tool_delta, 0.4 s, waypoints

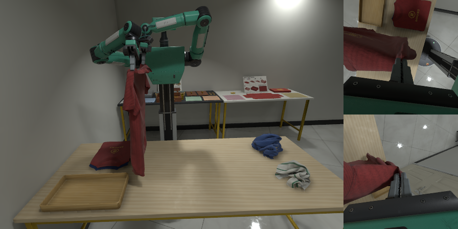R -192 93 902, 1 85 -53, 1 -53 -85, 3. L -195 94 1273, -16 98 -12, -3 12 99, 2. Base. Camera 797, -1 35 94, 100 3 0

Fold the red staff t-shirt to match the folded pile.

R500500500500500500498 L500500500500500500498 B500500500
